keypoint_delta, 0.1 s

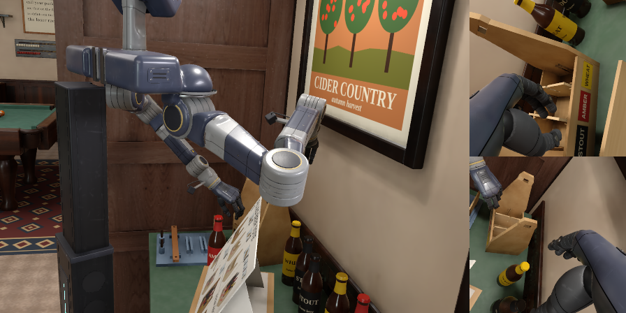R 204 355 1152, -1 100 0, 13 0 99, 96, tips 15 -12 123, 21 106 124, 4 106 125, -13 107 122, -28 104 102. L 32 644 1468, 29 93 22, -83 14 54, 23, tips 15 -28 124, 24 -66 125, 6 -66 125, -10 -41 66, -21 -39 59. Base. Camera 788, 2 27 96, 100 -6 0

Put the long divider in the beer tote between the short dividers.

R500500500 L498497500475506490489506498t500500500i500500500m500500500r500500500l500500500 B500500500
